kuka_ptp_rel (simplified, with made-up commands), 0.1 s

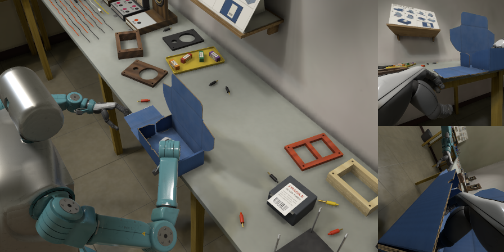R joints 62 20 -49 98 52 -68 -37, 584 -18 798, 42 -1 -91, 9 99 4, 68, tips 14 5 125, 21 87 126, 4 89 125. L joints 3 60 -9 99 137 -23 -45, 509 308 743, 25 -71 -66, -93 2 -38, 42, tips 15 -18 124, 21 -75 125, 4 -75 125. Torso joints 172. Base. Camera 96 -887 1969, 38 59 -71, 84 -54 -1

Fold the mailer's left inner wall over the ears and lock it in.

R: GRIP(67.7)
R: SET_index({index_x -0.7, index_y -1.1, index_z -0.4})
L: PTP_REL {A1 1.73, A2 1.87, A3 -1.82, A4 0.88, A5 -0.56, A6 0.39, A7 2.02}
